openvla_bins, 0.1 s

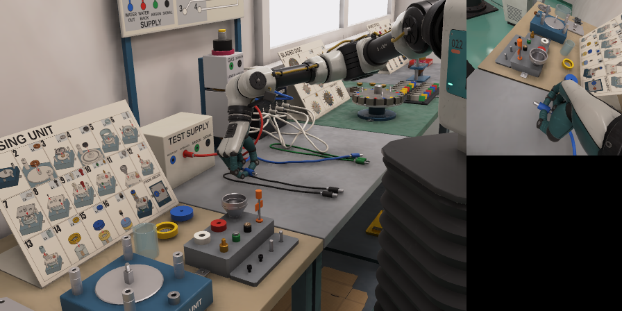R 40 51 1246, 38 88 29, -63 47 -61, 1, tips 18 35 105, 18 58 108, 6 45 63, -10 43 56, -22 42 51. Base. Camera 548, -4 -94 -34

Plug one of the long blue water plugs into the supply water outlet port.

128 128 128 128 128 128 0 128 128 128 128 128 128 128 128 128 128 128 128 128 128 128 128 128 128
